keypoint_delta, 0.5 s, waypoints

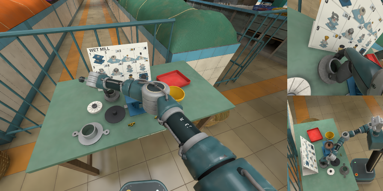R -228 526 507, 0 100 0, 22 0 98, 49, tips 15 13 124, 24 77 126, 5 78 125, -10 43 56, -22 41 51. Base. Head -3 47. Camera 571, 0 74 67, 100 0 0

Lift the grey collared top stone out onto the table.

R500507500503501515497500485t504541488i498478495m500479493r500500500l501499500 B500500500 E500500
